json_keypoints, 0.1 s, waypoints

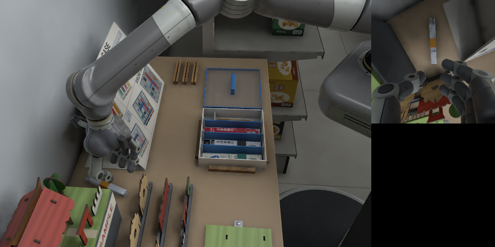R 493 563 127, 0 0 -100, 16 -99 0, 30, tips 0 -27 176, 30 26 178, 0 26 178, -30 26 178. Base. Camera -67 861 894, 49 -50 -71, -75 -66 -4
{"arm": {"points": [493.1, 562.3, 246.6, 488.8, 587.3, 126.7, 496.7, 538.2, 126.5], "thumb": [0.0, -27.5, 175.9], "index": [30.3, 25.6, 178.2], "middle": [0.0, 25.6, 178.1], "ring": [-30.3, 25.6, 178.2]}, "base": [0.0, 0.0, 0.000]}

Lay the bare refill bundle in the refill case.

{"arm": {"points": [492.0, 560.6, 225.3, 488.4, 586.8, 105.6, 496.7, 537.2, 105.1], "thumb": [0.0, -27.9, 176.0], "index": [30.3, 25.9, 178.5], "middle": [0.0, 26.3, 178.2], "ring": [-30.3, 25.6, 178.3]}, "base": [0.5, 0.0, 0.000]}
